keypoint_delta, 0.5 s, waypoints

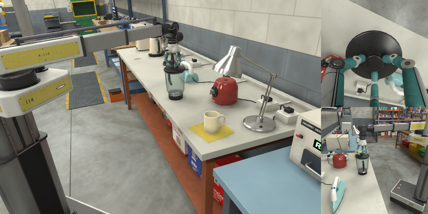R 63 457 1543, 3 100 2, -18 -2 98, 45, tips 0 -32 145, 25 15 145, -26 15 145. Camera 1590, -3 44 90, 100 7 0

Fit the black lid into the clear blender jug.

R501500500500500496497499505t500499500i501501500m498500501
